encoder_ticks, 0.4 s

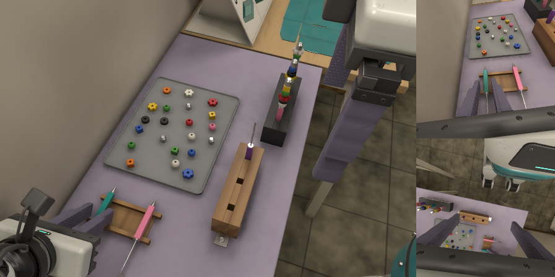R joints 122 38 -75 116 -50 107 -91, 287 -133 313, 0 0 -100, 0 100 0, 128. L joints 74 10 -80 47 -65 61 -67, 598 -66 30, 0 -71 -71, -100 0 0, 28. Torso joints 305. Base. Camera 355 151 605, 14 -59 -79, -96 -27 3
3438,2477,1200,3371,1481,3268,1008,128,2892,2166,1135,2586,1306,2743,1291,28,305,0,0,2048

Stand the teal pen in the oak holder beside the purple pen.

3438,2477,1200,3371,1481,3268,1008,128,2892,2163,1136,2578,1307,2748,1283,0,305,0,0,2048
